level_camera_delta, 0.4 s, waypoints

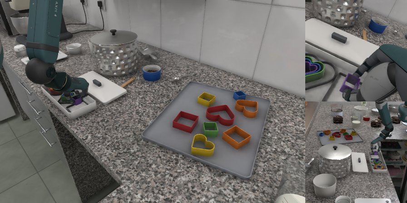R -300 448 696, -27 92 27, 74 2 67, 11, tips 15 28 124, 15 64 125, 6 43 68. Base. Camera 498, -2 56 83, 100 3 0

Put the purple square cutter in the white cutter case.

R502524498497506505489t500504499i500496499m500500500
